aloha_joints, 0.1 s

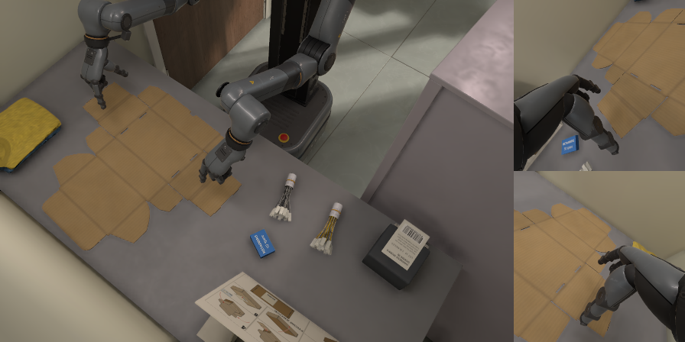R joints 24 7 2 95 13 -88 10, 623 -228 113, -13 16 -98, 99 2 -13, 71, tips 17 -13 122, 29 105 124, 6 44 75, -13 40 67. L joints 33 7 -2 83 15 -85 -8, 662 196 116, -12 4 -99, -93 35 12, 71, tips 17 13 122, 29 -105 124, 6 -44 75, -13 -40 67. Torso joints 650. Base. Camera 1054 544 1146, -38 -24 -89, -55 84 1
[0.583, 0.130, -0.031, 1.448, 0.270, -1.483, -0.144, 0.74, 0.017, 0.013, 0.122, 0.029, -0.105, 0.124, 0.006, -0.044, 0.075, -0.013, -0.040, 0.067, 0.422, 0.114, 0.036, 1.655, 0.220, -1.527, 0.167, 0.74, 0.017, -0.013, 0.122, 0.029, 0.105, 0.124, 0.006, 0.044, 0.075, -0.013, 0.040, 0.067, 0.650, 0.000, 0.000, 0.000]

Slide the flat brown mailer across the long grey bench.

[0.582, 0.132, -0.028, 1.446, 0.273, -1.481, -0.147, 0.74, 0.017, 0.013, 0.122, 0.029, -0.105, 0.123, 0.006, -0.044, 0.074, -0.013, -0.040, 0.067, 0.422, 0.111, 0.031, 1.654, 0.215, -1.526, 0.170, 0.74, 0.017, -0.013, 0.122, 0.029, 0.105, 0.123, 0.006, 0.044, 0.075, -0.013, 0.040, 0.067, 0.650, 0.000, 0.000, -0.054]
